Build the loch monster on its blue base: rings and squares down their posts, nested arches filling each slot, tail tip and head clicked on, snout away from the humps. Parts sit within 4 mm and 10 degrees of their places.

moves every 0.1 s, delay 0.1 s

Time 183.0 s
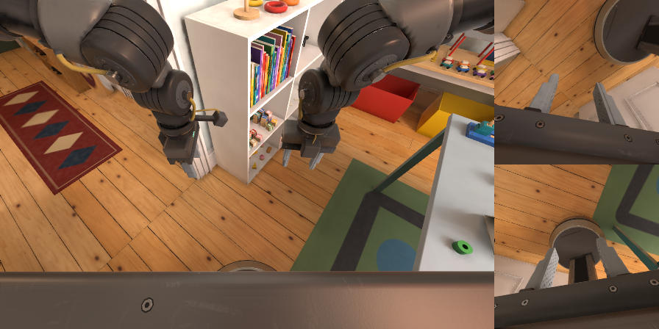C555 R528599317500600500599500488058e582506315 L461599316500600500500500400052e400509309 E500555

B441495580
B444496576
B447496573
B450496570
B453496565
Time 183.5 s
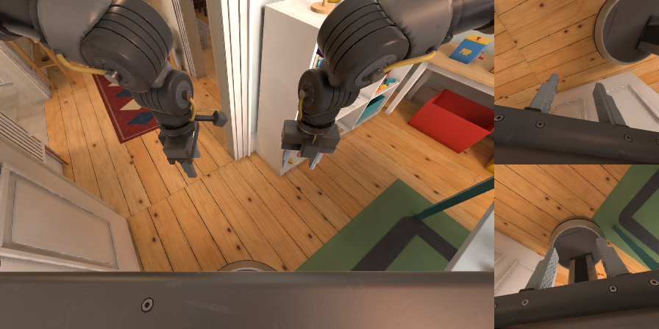C555 R528599317500600500599500488058e583506315 L461599316500600500500500400052e401509310 E500555

B456497559
B462497551
R502500500 B467498544
B472498537
B477498530
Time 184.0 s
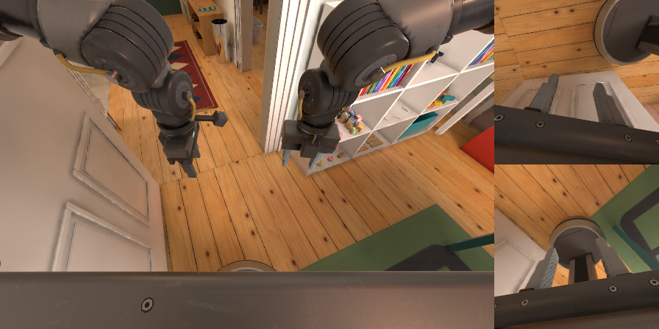C555 R528598317500600500599500488058e584506316 L461599316500600500500500400052e402509313 E500555

R501500501 L501500501 B483499523
B488499515
L502500501 B494499508
R502501501 B496499500
B492499491
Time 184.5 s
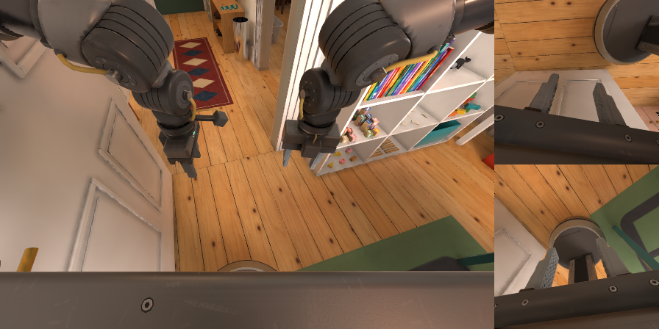C555 R529598317500600500599500488058e586506316 L461599316500600500500500400052e404509316 E500555

B484499479
L500499498 B476500466
L501498497 B468501452
R502499497 B461502441
B454502433
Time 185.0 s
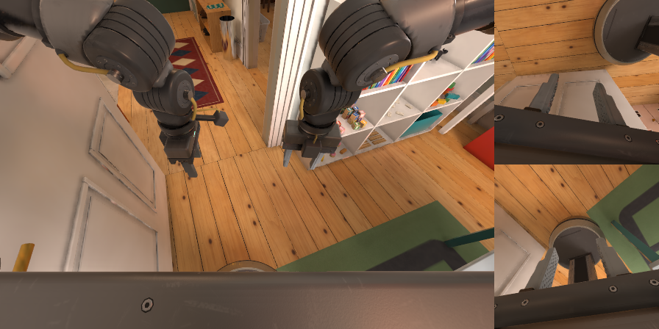C555 R529599316500600500599500488058e586506315 L461599316500600500500500400052e404509316 E500555

L501499499 B449503426
R500499498 L500499498 B445504420
B441505415
B438506413
B438506413
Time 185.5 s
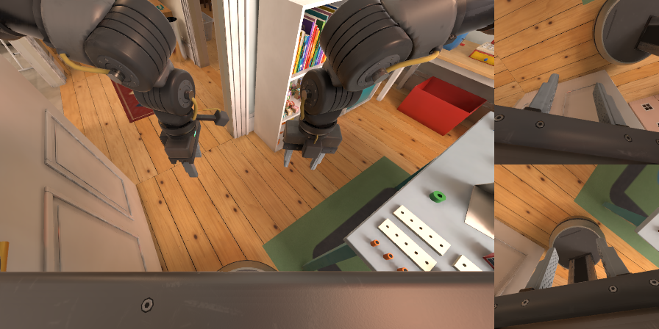C555 R529599316500600500599500488058e586506315 L462599316500600499500499400052e404509315 E500555

R499499499 B437506415
B438506419
B440506422
B444506427
B447505433
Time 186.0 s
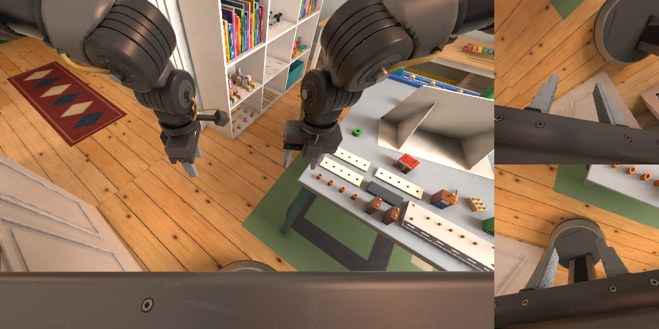C555 R529598316500600500599500488058e586506315 L461599316500600500500500400052e404509316 E500555

B454504443
B458504449
R498500501 B466503458
B473503468
L499500501 B481502479
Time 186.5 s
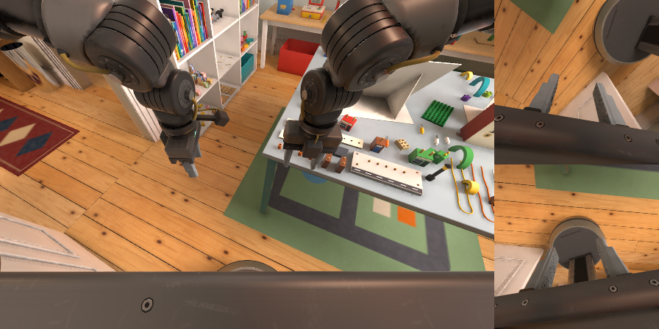C555 R529598316500600500599500488058e588506312 L462599316500600500500500400052e405509316 E500555

R498501502 L498501502 B489502489
B498502495
L498501501 B507502489
B517501475
L502501502 B526501458
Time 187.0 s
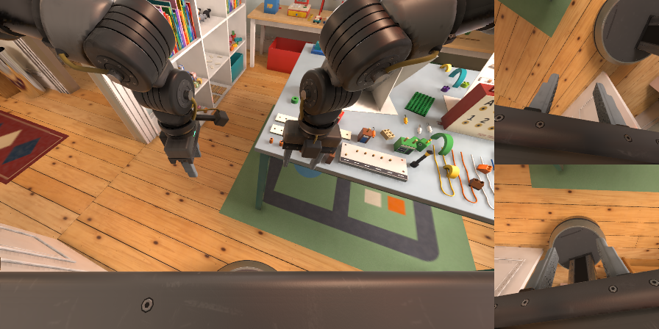C555 R529598317500600500599500488058e586506316 L461599316500600500500500400052e404509317 E500555

B535500443
R503501502 B543498431
B549497422
L501500501 B555496416
L502500501 B557495414
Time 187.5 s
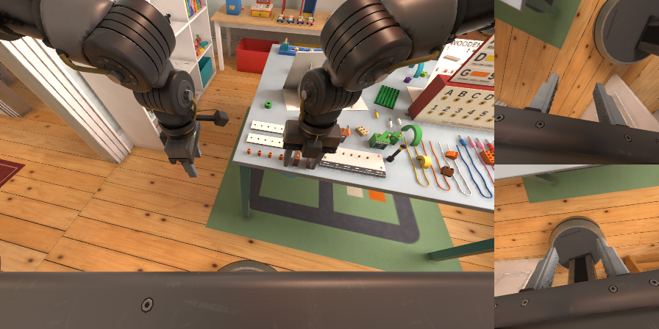C555 R529598317500600500599500488058e586506315 L462599316500600500500500400052e404509316 E500555

B559495413
B557495417
B555495421
B552495425
B546496435
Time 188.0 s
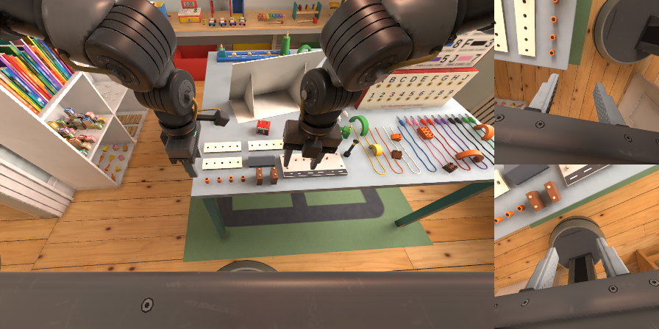C555 R529599316500600500599500488058e586506315 L462599316500600499500499400052e404509316 E500555

B538496447
B530497459
L499499497 B520497474
L498499497 B511498489
R497499498 L497499497
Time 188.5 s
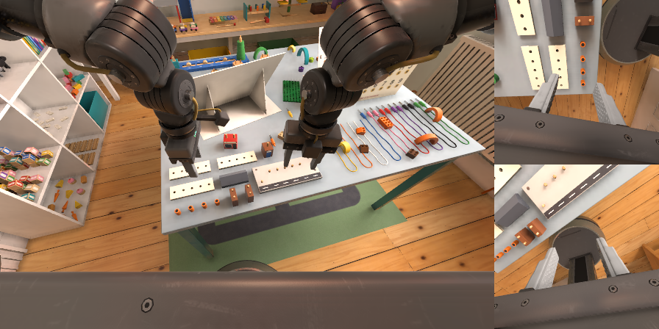C555 R529599316500600499599500488058e586506314 L461599316500600499500499400052e403509315 E500555

hold
hold
hold
hold
R512505510500513500485 L492506514500487500505 B500500500
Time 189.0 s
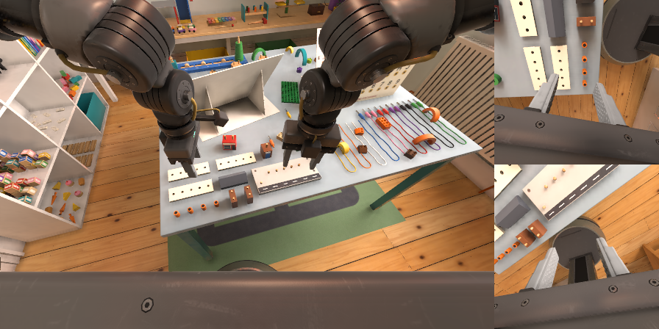C555 R529599317500600500599500488058e586506315 L461599316500600500500500400052e404509316 E500555

R523510520500526500500 L482512527500474500500e487507499
R534515530500538500500 L475518541500462500500e484508498
R541517536500545500500 L472520548500455500500e484512499
R545519538500548500500 L470521550500452500500
R545518538500549500500 L470521549501451500500
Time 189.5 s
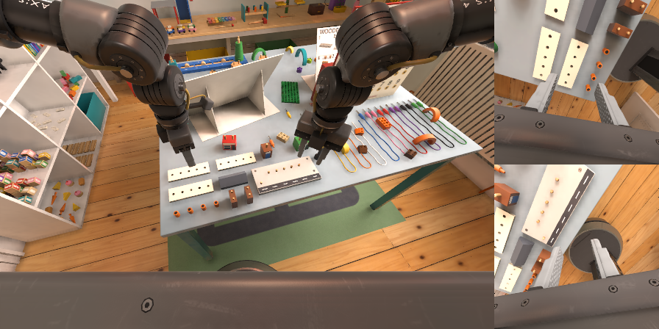C555 R539603325500600500587500451043e597512314 L454604328500600499538499408057e398513316 E500555

R543518537500548500500 L471520546501451501500
R544518538501549499500e520518495 L471520546501453501500
R544518538501549499500e515517497 L471520547500467500500
R544518538501549499500e511518499 L471521549501483500500
R544518538500548500500e509519500 L469522551501494500500
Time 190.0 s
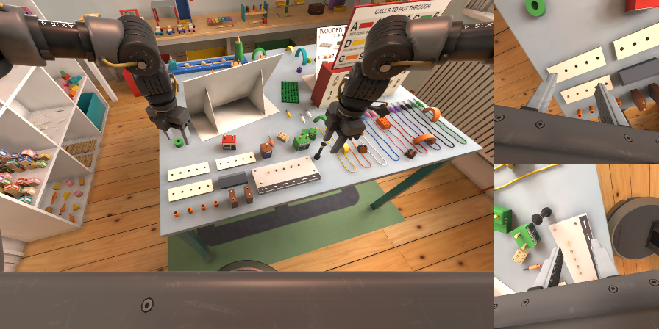C555 R563613347500600500510500401043e609523312 L437616355500600499595499470057e394524318 E500555

R544519538500548500500e504521503 L469524552
R544519538501549500500e500520505 L471530549
R542518537501548499500 L476536541
R539519535501548499500 L485538527
R533521531501544499500 L493534513
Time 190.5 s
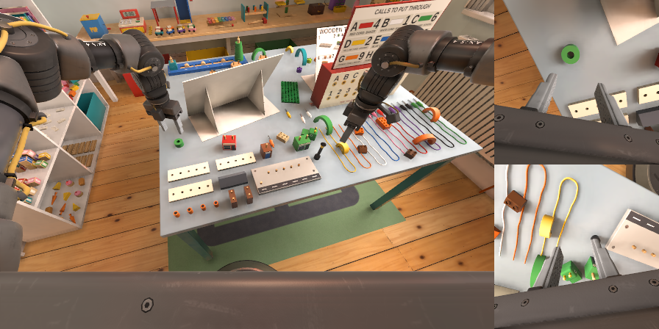C555 R586623366500600500431499427043e610533313 L422630379501600499597499476057e404537324 E500555

R523525522501530500500 L498522504
R514526514501513500500 L500509501
R506517507
hold
hold
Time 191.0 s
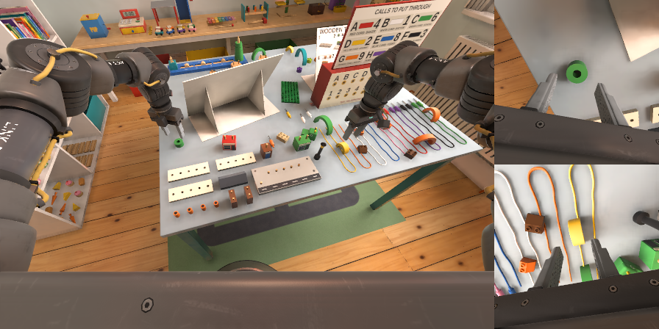C555 R597635376500600500407500464043e604545318 L420639382500600500597500475057e408545326 E500555

hold
R499500500
hold
hold
R499500500
hold
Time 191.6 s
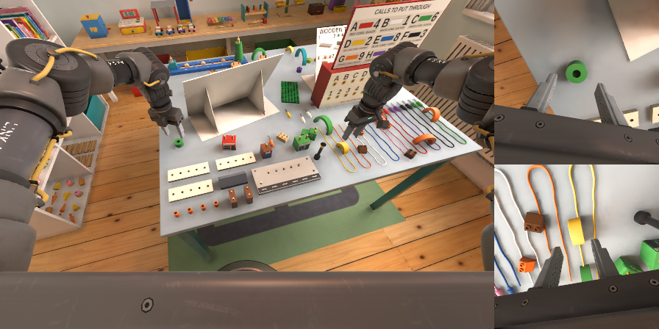C555 R597635376500600500407500463043e604545318 L421639382500600500597500475057e408545326 E500555

hold
hold
R500514500 L500513500
R500528500 L500527500
R500535500 L500535500500500501500e508531501
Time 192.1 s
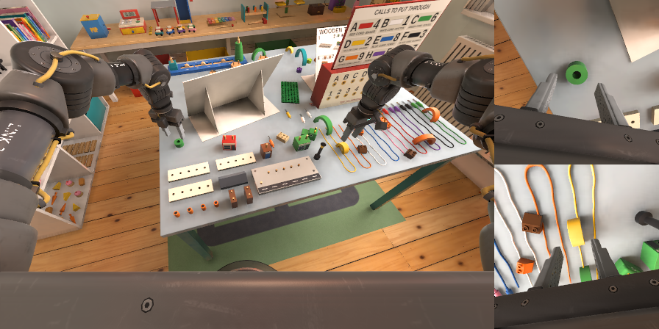C555 R597638376500600500407500463043e604546319 L420643383500600500597500475057e408546326 E500555

R500531502 L501531500
R500519500 L500519499
R499506499500500500500
R500499499
hold
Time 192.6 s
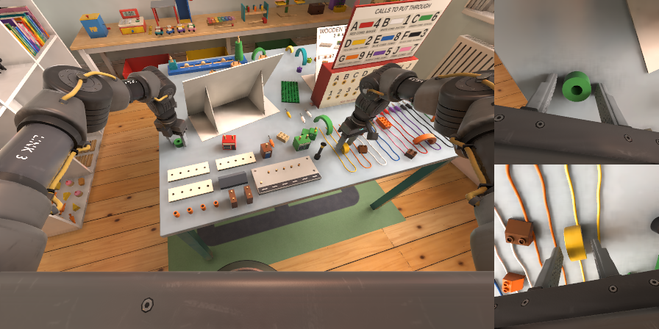C555 R597648376500600500407500463043e601554320 L421653382500600500597500475057e411556326 E500555

hold
hold
L500500500
R501499500
hold
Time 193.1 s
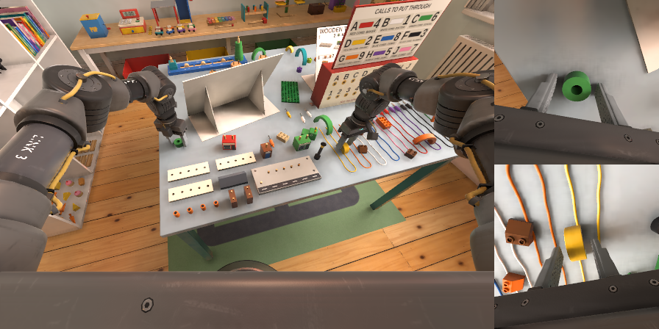C555 R597648376500600500407500463043e601554320 L421653382500600500597500475057e411556326 E500555

hold
hold
R500499499500500500460 L500500500500500500460
R500499499500500500460 L500499500500500500460
R500500500500500500460 L500500500500500500460
R500500500500500500468 L500500500500500500460
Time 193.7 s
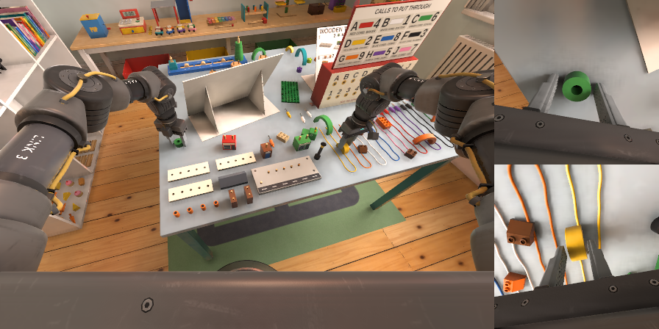C555 R597648376500600500407500463025e601554320 L421652382500600500597500475046e411556326 E500555

L500500499500500500461
hold
R500492500 L500491500
R500476500 L500475500
R499458500e507470497 L500458499
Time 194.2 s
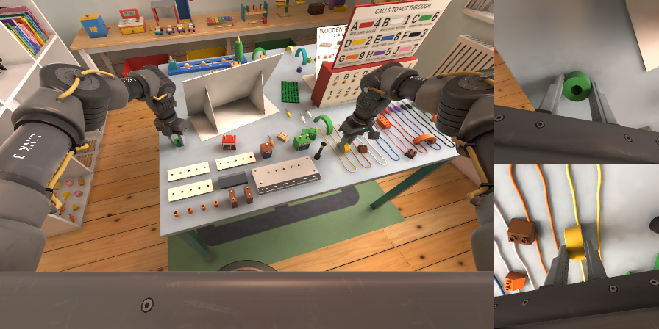C555 R597646376500600500407500463024e602553319 L421650382500600500597500475037e411555326 E500555

R497446498e508461495 L501445496
R490444491500496500500 L507443488
R479452480499487500500 L516450475
R467463471499479500500e513464487 L524460462
R459475464499475500500e511469488 L529469453e478469487
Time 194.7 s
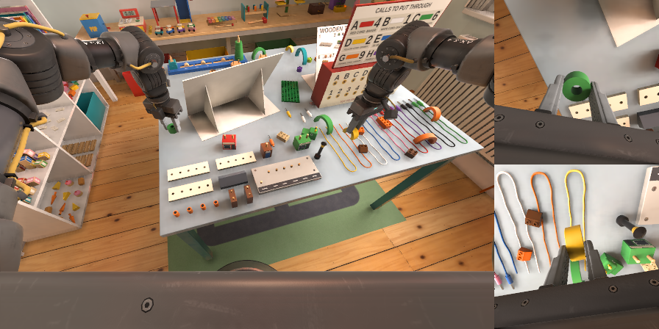C555 R591621371500600500412500453024e607535315 L425624376499600501597501475037e402537323 E500555

R454482460500474500500e508477490 L530476449499503500500e484472489
R453485460500473501500e504484493 L530480449499510499500e490477490
R454485460499472501500e497484497 L532480449498521499500
R454485460499472500500e490477499 L532479449498534500500
R453485460499473500500e485475501 L532479449499542500500
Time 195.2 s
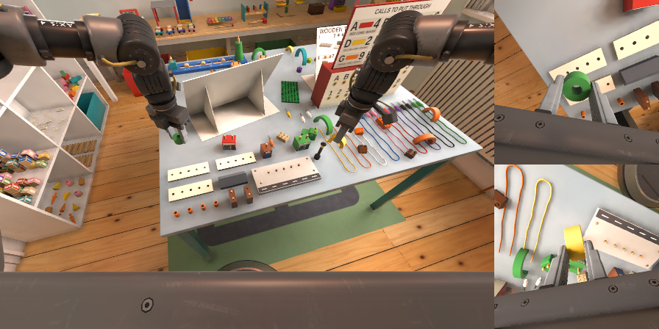C555 R569612351500600501442501418024e610524311 L440613351500600501590501456037e393524318 E500555

R452485459499473500500e481478503 L532479448499544500500
R453485460499473501500e479481504 L531479448499542500500
R453485460499473501500e476482506 L532479448499541500500
R454485460499473500500 L529482453498537500500
R454485460499473500500 L524485461498531500500
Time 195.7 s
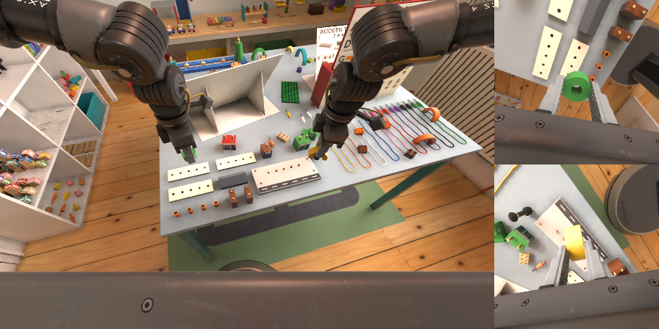C555 R548605333500600501481501402024e601513312 L454603328500600501543501410037e399512316 E500555

R458487465499475501500 L516490474499520500500
R465489471499480501500 L508496488499510499500
R477493481500487500500
R489497491500494500500
L500500500
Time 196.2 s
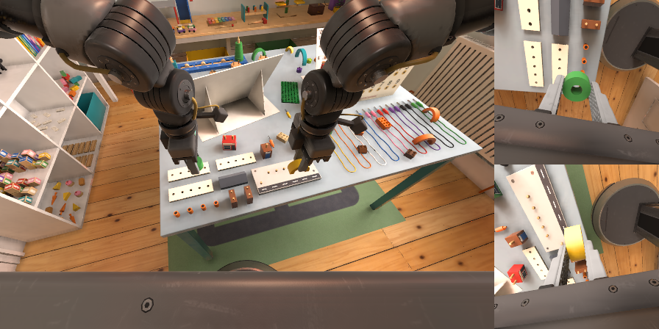C555 R529599317500600501520501402024e587506315 L461599317500600500513500401037e404508315 E500555

hold
hold
hold
hold
R499500500
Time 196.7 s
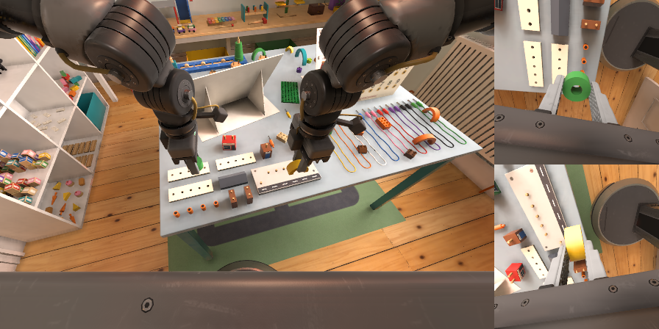C555 R529599317500600501520501402024e586506315 L461599317500600500513500401037e404508315 E500555

hold
hold
hold
B495500507
B486500518
B476499532
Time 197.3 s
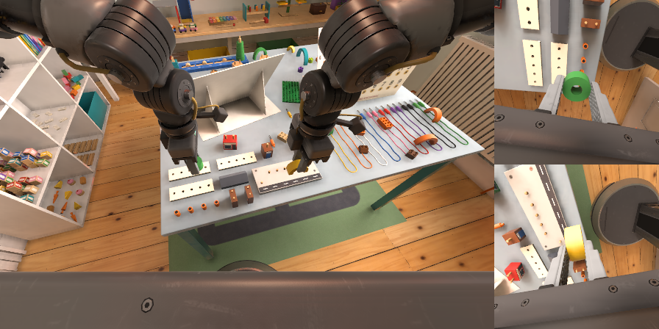C555 R529599317500600500520500402024e586506315 L461599316500600499513499401037e404508315 E500555

R497498497 B468499544
R497498497 L498499496 B459498554
B452497563
L499499498 B447497570
R500499499 B444496574
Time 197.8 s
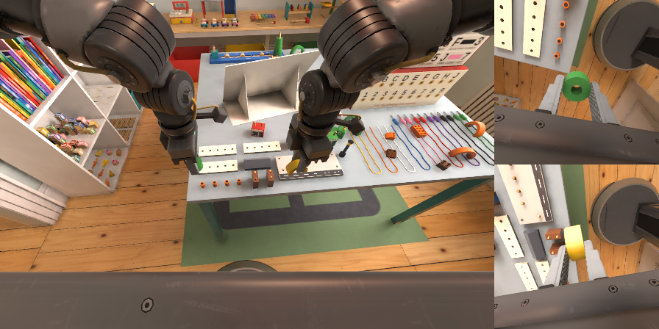C555 R529599317500600500520500402024e588506315 L461599316500600499514499401037e407508320 E500555

B443496576
L501500500500499501500 B442496577
B445496572
B449497568
B455497560
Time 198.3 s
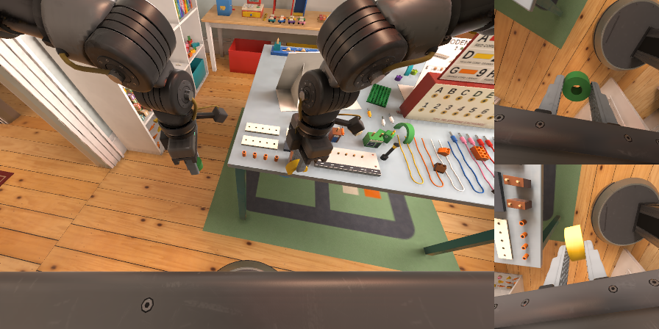C555 R529599317500600501520501402024e588506316 L461599317500600500514500401037e407508321 E500555

B460498552
B469498541
L501500501 B479499527
R502501502 B488499515
R503501502 L503501503500501500500 B498500507
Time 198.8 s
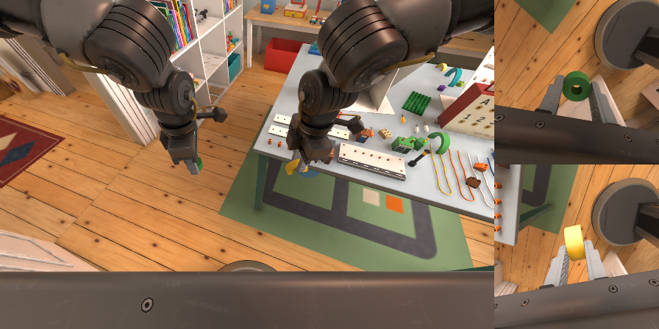C555 R529599317500600501520501402024e586506317 L461599317500600500514500401037e405508316 E500555

B507500511
B516500521
B524500533
L497501501 B532501545
R498501502 B539502555
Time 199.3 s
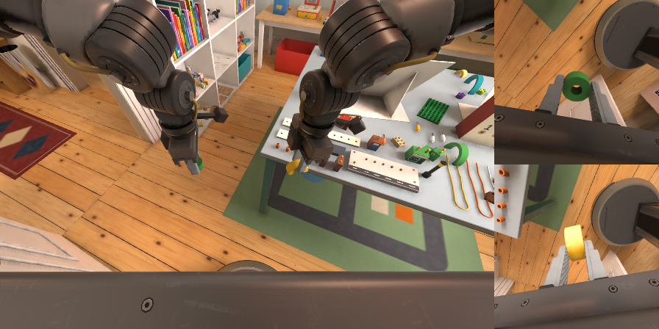C555 R529599317500600501520501402024e587506313 L461599317500600500513500401037e406508316 E500555

R498501502 B545502561
B550503566
L499500500 B555504573
B559504578
B561505580
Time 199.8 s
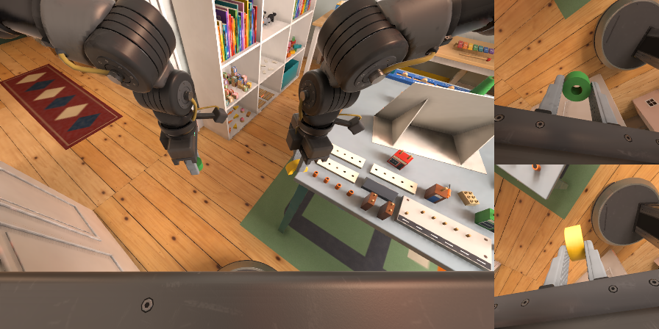C555 R528599317500600501520501402024e587506310 L461599316500600500514500401037e406508315 E500555

B562505582
R498499500500499500500 L499500500500499500500 B563505582
R499499499 B563505580
R499499499500500500500 B561505579
R499500500 B557504574
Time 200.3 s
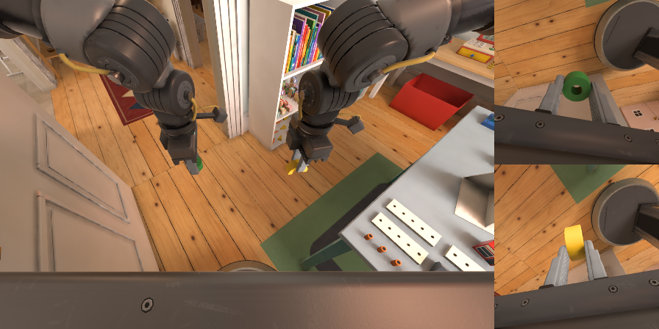C555 R528599317500600500521500402024e588506310 L461599316500600500514500401037e407508315 E500555

B554504568
R500499498 B549504562
B542503554
B536502544
B529502535
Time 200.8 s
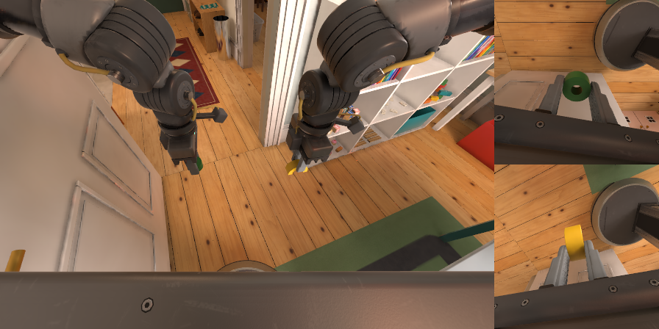C555 R528599317500600500521500402024e585506315 L461599316500600500514500401037e404508315 E500555

R502499498 B521501526
L501499498500501500500 B513501515
L502499499
B503501498
B507501490
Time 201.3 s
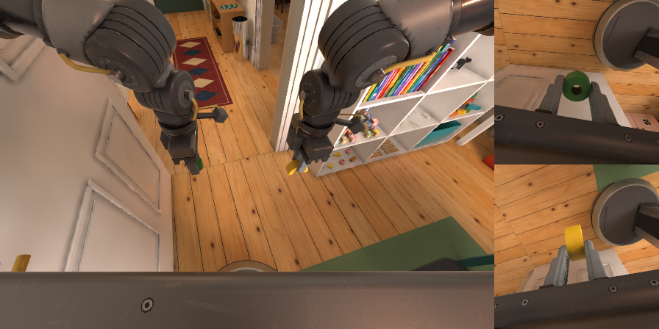C555 R529599317500600500520500402024e586506315 L461599316500600499514499401037e404508315 E500555

B514501480
B520500470
R501502502 B525500461
L502500501 B530500453
R502500499 B535499445
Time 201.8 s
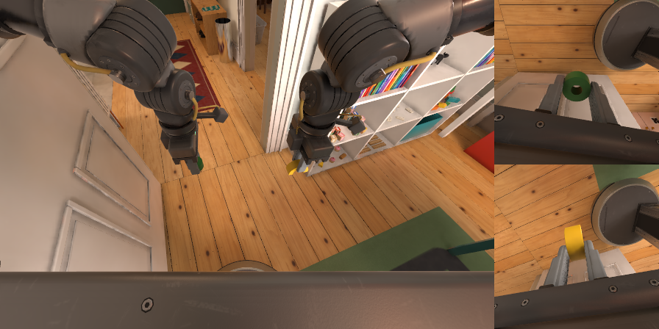C555 R529599317500600500520500402024e586506315 L462599317500600500513500401037e405508315 E500555

R501499500500501500500 B539498437
R501500501 L501500501 B544498431
B548497426
R502501501 B550496422
B553496418
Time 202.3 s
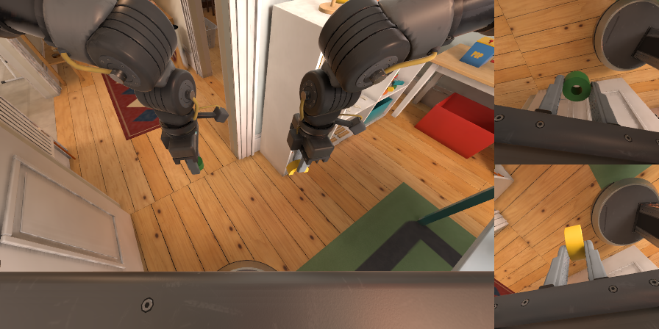C555 R529599317500600500520500402024e583506315 L462599317500600500514500401037e402508310 E500555

B556495416
B558495413
B558494414
L501500500 B559494414
B559494415
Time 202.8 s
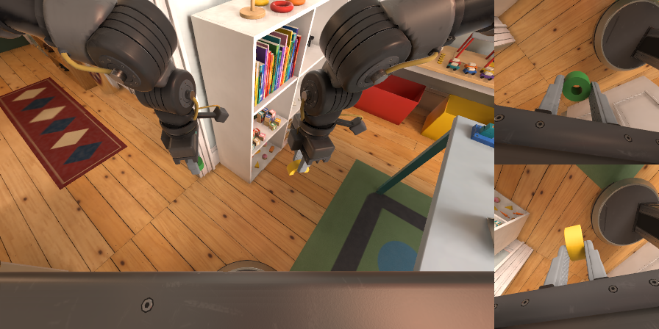C555 R529599317500600500520500402024e583506315 L462599317500600500513500401037e402508309 E500555

B558495418
B557495420
B556495421
B554495423
B551495429
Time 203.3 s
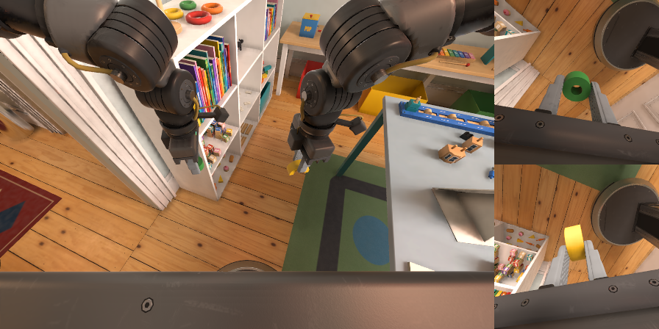C555 R529599317500600500520500402024e584506315 L462599317500600500513500401037e402508310 E500555

B547496435
B544496440
B541497444
B536497452
R499500500 B531498458
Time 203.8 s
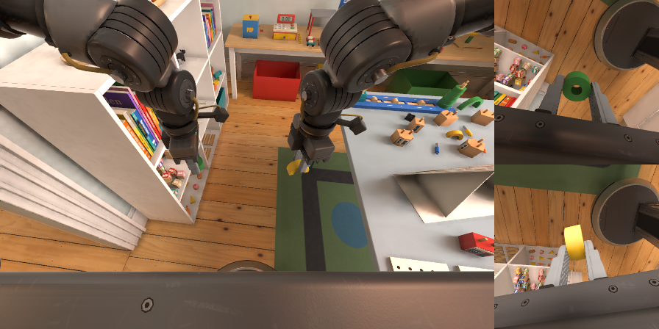C555 R529599317500600500520500402024e584506315 L462599317500600500513500401037e403508312 E500555

B525498466
L499499497 B520498473
B514498481
B509499488
R499499499500499500500 L498499499
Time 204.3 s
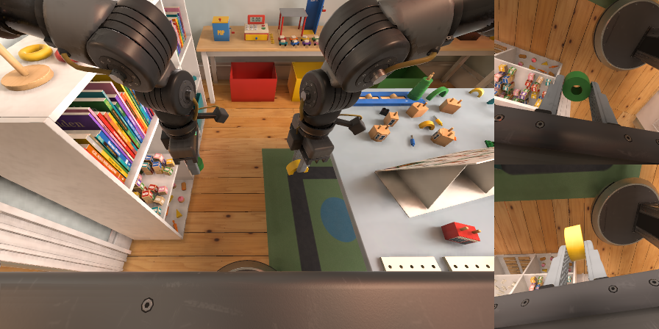C555 R529599317500600500520500402024e585506315 L462599316500600500513500401037e404508314 E500555

hold
hold
hold
hold
hold
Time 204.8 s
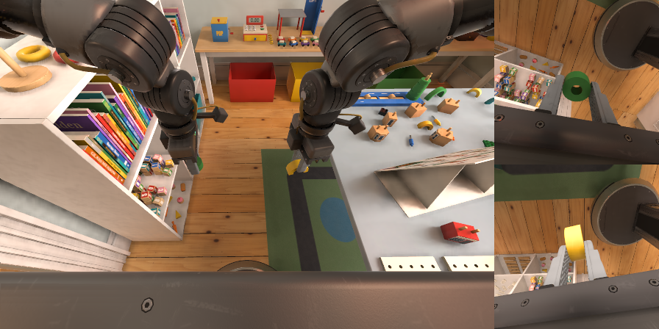C555 R529599317500600500520500402024e586506316 L461599317500600500513500401037e404508316 E500555

hold
hold
B500500500
B503500500
B507500501
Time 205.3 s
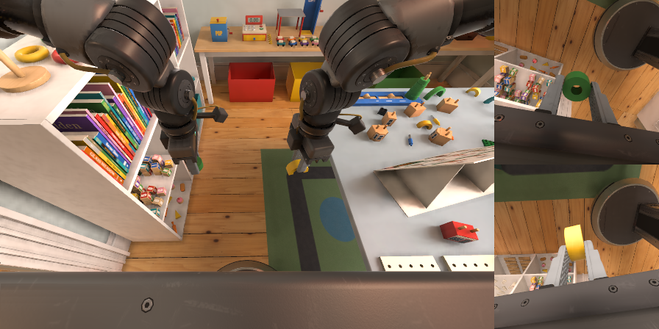C555 R529599317500600500520500402024e586506315 L461599317500600500513500401037e404508316 E500555

B512500502
B518500504
B523500505
B528500507
B533501508
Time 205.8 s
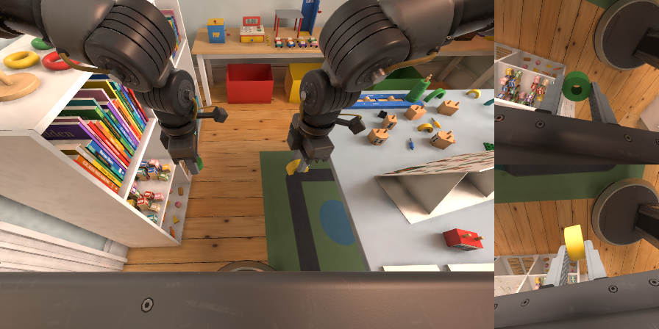C555 R529599317500600500520500402024e586506314 L461599317500600500513500401037e404508314 E500555

B537501509
B541501507
B546501506
B551501506
B555502505
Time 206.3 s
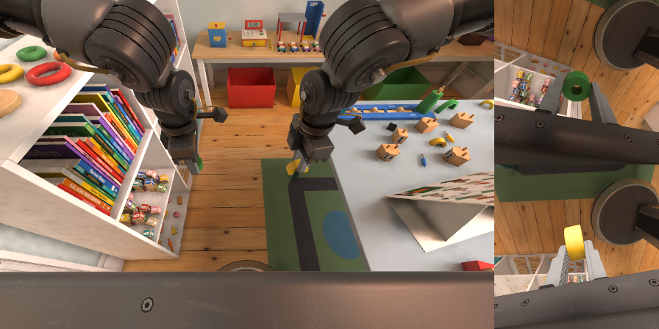C555 R529599317500600500520500402024e586506316 L461599317500600500513500401037e404508316 E500555

B558502505
B560502503
B564501501
B567501500
B569501500
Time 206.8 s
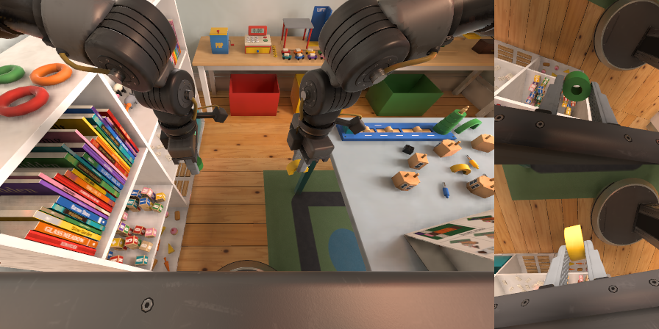C555 R529599317500600500520500402024e586506312 L461599317500600500514500401037e404508312 E500555

B571501501
B574501500
B574501500
B576501500
B576501500
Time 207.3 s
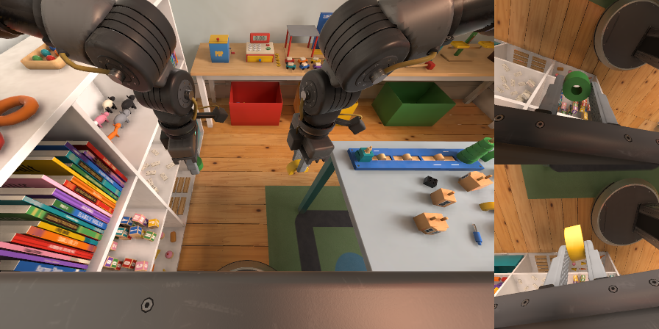C555 R529599317500600500520500402024e586506316 L461599317500600500513500401037e404508316 E500555

B576501500
B576501500
B575501500
B575500500
B575500500
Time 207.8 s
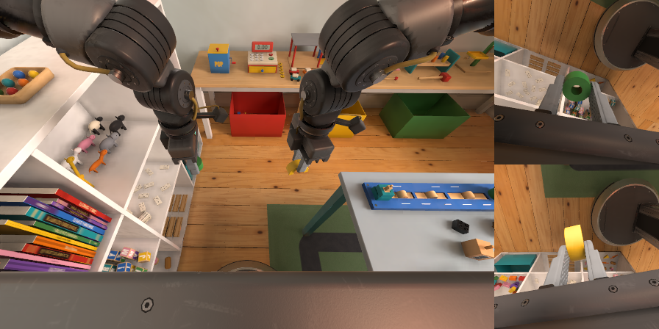C555 R529599317500600500520500402024e586506311 L461599316500600500514500401037e404508311 E500555

B573500501
B570500502
B567500501
B566500502
B564500502
